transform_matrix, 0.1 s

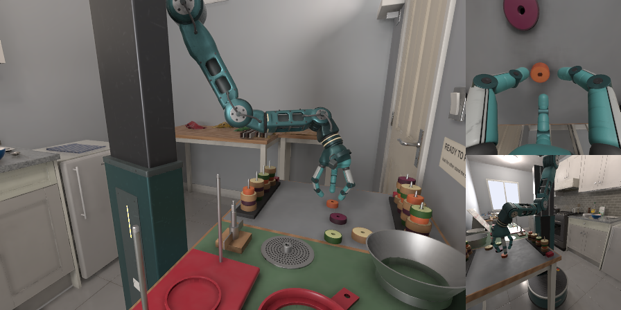R 315 -391 908, -1 1 -100, 28 96 1, 50, tips 0 -34 152, 29 17 152, -29 16 152. Base. Camera -469 -625 1231, 75 62 -25, 64 -77 -2
matrix: -0.961 0.276 -0.006 0.315 0.276 0.961 0.008 -0.391 0.008 0.006 -1.000 0.908; gripper: 0.050; thumb: 0.000 -0.034 0.152; index: 0.029 0.017 0.152; middle: -0.029 0.016 0.152
base: 0.000 0.000 0.000

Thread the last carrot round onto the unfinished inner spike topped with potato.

matrix: -0.960 0.281 0.003 0.316 0.281 0.960 -0.001 -0.397 -0.003 0.000 -1.000 0.897; index: 0.028 0.016 0.152; middle: -0.028 0.016 0.152
